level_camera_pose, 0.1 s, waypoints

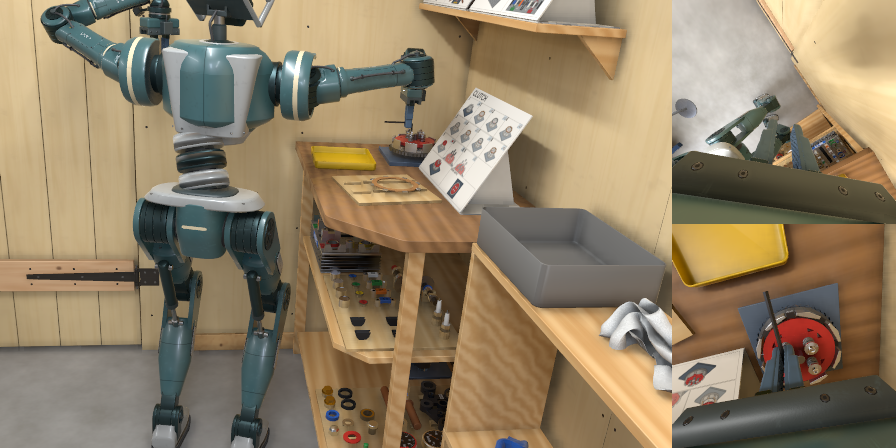R 266 426 2110, 1 100 0, -11 0 99, 4. L -517 270 2045, 0 100 0, 66 0 75, 20. Base. Camera 1388, 3 35 94, 100 -7 0
R567606778501600500489500599004 L371568761500600500566500575020 B500500500

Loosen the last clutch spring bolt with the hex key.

R567607776500600500437500578000 L371568761499600500566501576020
